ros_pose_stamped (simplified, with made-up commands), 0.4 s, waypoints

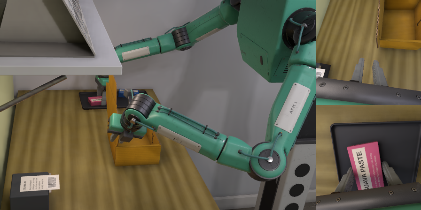R 609 -523 17, 8 2 -100, 20 -98 -1, 62. L 629 134 184, 19 -59 -79, -97 0 -24, 20. Base. Camera 822 1290 862, -24 -87 -42, -97 22 9
right_pose: {position: {x: 0.6086, y: -0.5231, z: 0.0169}, orientation: {x: -0.994, y: -0.100, z: -0.042, w: 0.008}}
right_gripper: {position: 0.0620}
left_pose: {position: {x: 0.6289, y: 0.1342, z: 0.1845}, orientation: {x: 0.640, y: -0.695, z: 0.299, w: 0.135}}
left_gripper: {position: 0.0199}
base: {forward: 0.0000, left: 0.0000, turn_left: 0.000}

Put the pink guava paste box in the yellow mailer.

right_pose: {position: {x: 0.6083, y: -0.5229, z: 0.0164}, orientation: {x: -0.994, y: -0.100, z: -0.043, w: 0.006}}
right_gripper: {position: 0.0561}
left_pose: {position: {x: 0.6288, y: 0.1342, z: 0.1844}, orientation: {x: 0.640, y: -0.695, z: 0.299, w: 0.135}}
